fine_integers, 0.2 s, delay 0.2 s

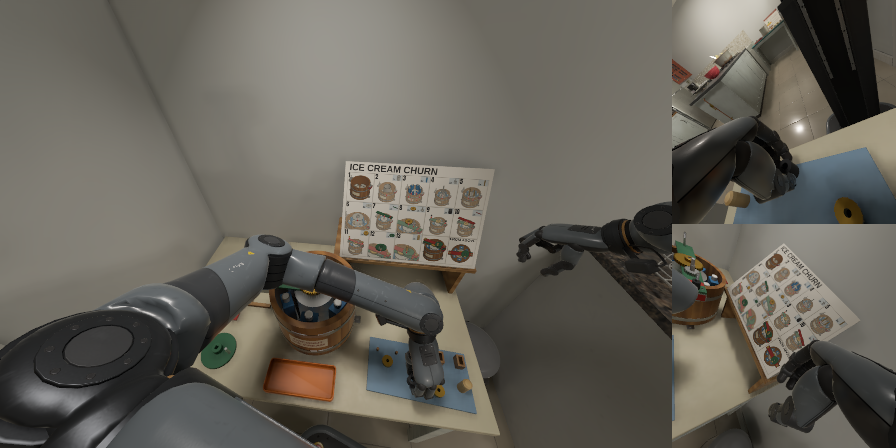R 613 -271 323, 1 1 -100, 63 78 1, 30, tips 17 24 124, 26 70 124, 6 70 125, -13 40 67. L 347 -86 73, 0 -1 -100, 83 56 0, 12, tips 17 -32 123, 25 -63 124, 6 -58 124, -13 -41 59. Base. Camera 127 32 745, 68 29 -67, 39 -92 0
61289,-27068,32295,10470,29579,159,2976,1730,2365,12355,2560,6969,12434,560,7013,12469,-1312,4037,6653,34725,-8612,7322,14658,27718,-91,1233,1660,-3204,12319,2499,-6331,12442,560,-5843,12420,-1332,-4072,5872,0,0,0

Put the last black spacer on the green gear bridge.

61282,-27054,32307,10469,29575,151,3010,1741,2372,12357,2603,6969,12433,560,7036,12467,-1322,4036,6663,35181,-4548,17590,13864,28178,-55,0,1858,-4699,11924,2399,-5531,12243,560,-5118,12135,-1341,-4248,5648,0,0,-2
